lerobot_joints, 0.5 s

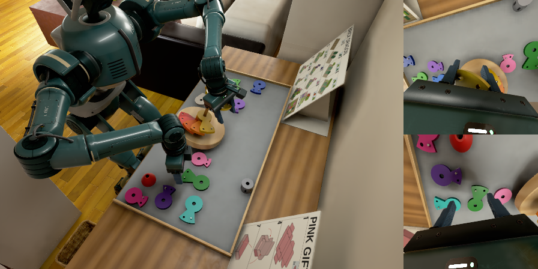R joints 104 53 -107 106 -85 79 -151, 459 -242 840, 5 2 -100, -39 92 0, 73. L joints 111 4 -108 77 -80 82 46, 521 -8 904, 22 13 -97, -37 -91 -21, 50. Torso joints 269. Base. Camera 714 -606 1564, -27 57 -78, 90 43 -1
{"right_j1.pos": 103.7, "right_j2.pos": 52.9, "right_j3.pos": -107.1, "right_j4.pos": 105.7, "right_j5.pos": -85.0, "right_j6.pos": 79.4, "right_j7.pos": -151.5, "right_grip.pos": 66, "left_j1.pos": 111.0, "left_j2.pos": 4.0, "left_j3.pos": -108.3, "left_j4.pos": 76.7, "left_j5.pos": -80.3, "left_j6.pos": 81.7, "left_j7.pos": 46.4, "left_grip.pos": 45, "t1.pos": 269.2, "forward.pos": 0.0, "left.pos": 0.0, "turn_left.pos": 0.0}

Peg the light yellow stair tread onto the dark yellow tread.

{"right_j1.pos": 103.7, "right_j2.pos": 52.8, "right_j3.pos": -107.1, "right_j4.pos": 105.5, "right_j5.pos": -84.9, "right_j6.pos": 79.4, "right_j7.pos": -151.5, "right_grip.pos": 66, "left_j1.pos": 114.1, "left_j2.pos": 3.0, "left_j3.pos": -110.5, "left_j4.pos": 85.5, "left_j5.pos": -86.0, "left_j6.pos": 79.4, "left_j7.pos": 56.7, "left_grip.pos": 36, "t1.pos": 268.8, "forward.pos": 0.0, "left.pos": 0.0, "turn_left.pos": 0.0}
